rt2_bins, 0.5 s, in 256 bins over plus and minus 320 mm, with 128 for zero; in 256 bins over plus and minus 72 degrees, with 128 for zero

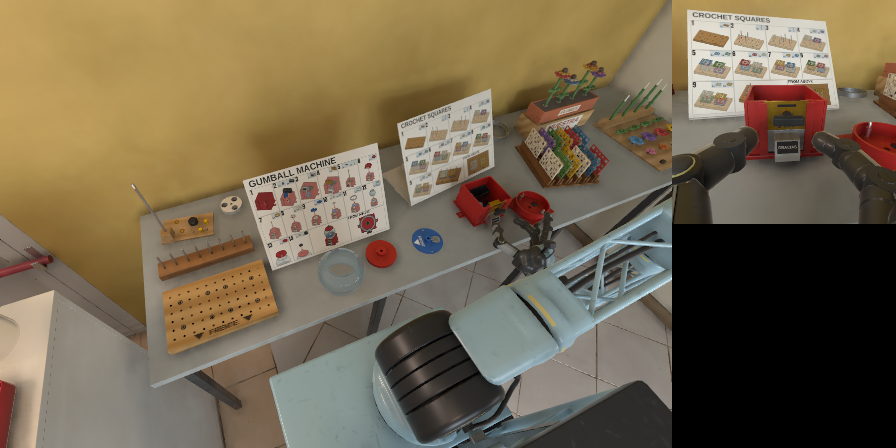R 384 -579 73, 99 -12 -1, -12 -99 -3, 55, tips 0 -38 176, 30 123 158, 0 40 178, -30 121 161. Base. Camera 9 175 919, 56 -23 -80, -38 -93 0

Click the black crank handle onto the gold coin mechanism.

0 129 128 133 123 134 139 132 128 123 128 128 128 128 128 132 128 128 129 127 128 128 128
